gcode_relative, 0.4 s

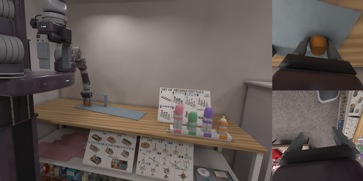R 330 -246 440, 0 0 -100, 0 100 0, 94. L -49 688 29, 2 7 -100, -98 22 0, 64. Base. Camera 668 -689 455, -15 97 -17, 99 16 5

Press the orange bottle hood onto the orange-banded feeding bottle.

T2 G91 G1 X-0.8 Y0.2 Z9.1 A-0.1 B-0.1 C0.0 S41.6
